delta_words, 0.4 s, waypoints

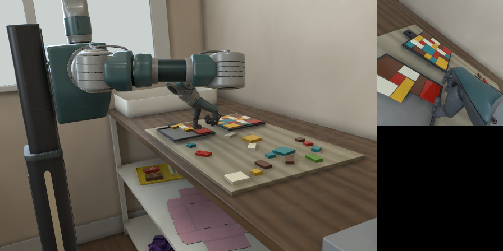R 42 358 1303, -2 100 7, 93 -1 38, 23, tips 17 21 107, 16 74 107, 6 44 74, -10 40 65, -21 39 59. Base. Camera 400, -2 25 97, 100 7 0

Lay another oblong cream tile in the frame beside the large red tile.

R right 58 up 9 near 73 tipnear 1 cw 15 close 5t500502500i500494500m499500500r500500501l500500500 B500500500
